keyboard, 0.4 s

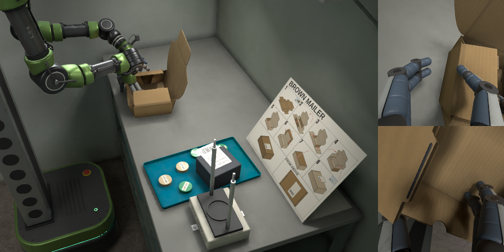R -256 991 1344, 9 99 6, 73 -3 -68, 122, tips 0 -75 146, 12 74 147, -12 55 152. L -210 928 1504, 63 77 8, 34 -19 -92, 50, tips 0 40 147, 12 -27 147, -12 -27 147. Base. Camera 1814, 0 66 75, 100 0 0

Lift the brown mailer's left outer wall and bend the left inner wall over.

R> z3 middle 0 15 -2 L> x12 thumb 0 -10 -1
